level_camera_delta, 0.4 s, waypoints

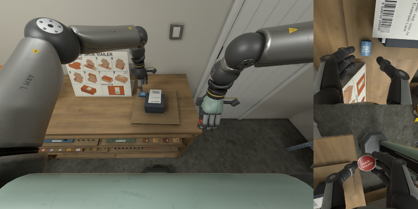R 209 422 223, 1 98 -21, -1 -21 -98, 40, tips 0 -27 144, 23 23 146, 0 31 147, -23 20 145. L -97 482 521, 0 100 0, -8 0 -100, 53, tips 0 36 145, 23 -35 147, 0 -34 147, -23 -34 147. Base. Head 0 53. Camera 595, 0 80 60, 100 0 0

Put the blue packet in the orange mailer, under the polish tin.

R500500500500500500485t500510497i500498499m500486497r500501500 L501578500500502500501t500500500i500500500m500500500r500500500 B500500500
